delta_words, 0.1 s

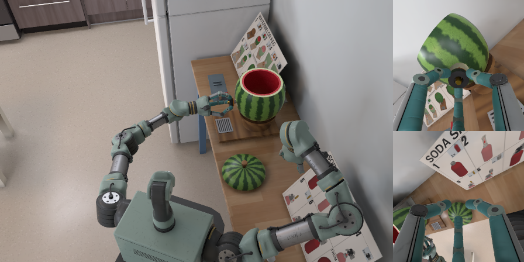R 325 1176 852, 22 94 26, -75 33 -57, 33, tips 0 -25 146, 21 12 146, -21 12 146. L 109 1314 1282, 98 0 18, 17 33 -93, 34, tips 0 25 146, 21 -12 146, -22 -13 146. Base. Camera 2286, -2 76 65, 100 3 0

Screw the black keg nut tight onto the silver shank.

R right 0 tipaway 0 close 1t500500500i500500500m500500500 L right 2 tipnear 1 close 15t501489496i487509494m512507495 B500500500
